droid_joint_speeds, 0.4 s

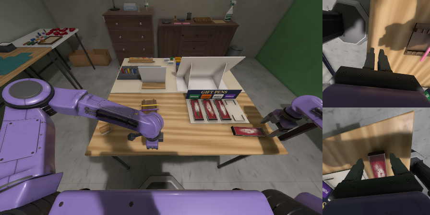R joints 119 93 54 85 -60 -100 -63, 413 -606 58, 0 1 -100, -100 6 0, 75. L joints 108 26 67 128 -63 -81 30, 320 36 62, 0 0 -100, 100 -2 0, 14. Torso joints 664. Base. Head 0 52. Camera 126 0 613, 62 0 -78, 0 -100 0

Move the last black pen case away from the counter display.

[-0.08, 0.07, -0.14, 0.05, -0.22, 0.47, -0.25, 0.20, 0.00, 0.00, 0.00, 0.00, 0.00, 0.00, 0.00, 0.85, 0.000, 0.000, 0.000, 0.000, 0.00, 0.00]
